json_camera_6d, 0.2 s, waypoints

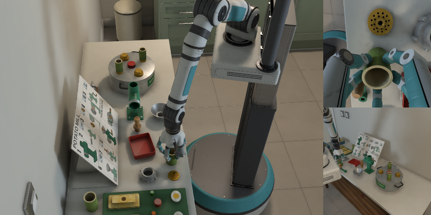R 45 195 1663, 0 71 71, -72 -50 49, 43, tips 0 -28 147, 28 -9 146, 17 24 146, -17 24 147, -28 -9 147. Base. Camera 1380, 1 -71 -71
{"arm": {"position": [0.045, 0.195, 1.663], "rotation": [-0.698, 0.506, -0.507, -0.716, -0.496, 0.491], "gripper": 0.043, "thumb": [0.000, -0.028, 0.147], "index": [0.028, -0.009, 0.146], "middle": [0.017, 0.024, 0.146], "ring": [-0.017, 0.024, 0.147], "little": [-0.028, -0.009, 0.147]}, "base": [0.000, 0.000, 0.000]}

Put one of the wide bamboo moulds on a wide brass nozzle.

{"arm": {"position": [0.045, 0.175, 1.646], "rotation": [-0.710, 0.499, -0.497, -0.704, -0.505, 0.500], "gripper": 0.028, "thumb": [0.000, -0.019, 0.143], "index": [0.017, -0.005, 0.141], "middle": [0.011, 0.015, 0.141], "ring": [-0.009, 0.013, 0.141], "little": [-0.015, -0.005, 0.141]}, "base": [0.000, 0.000, 0.000]}
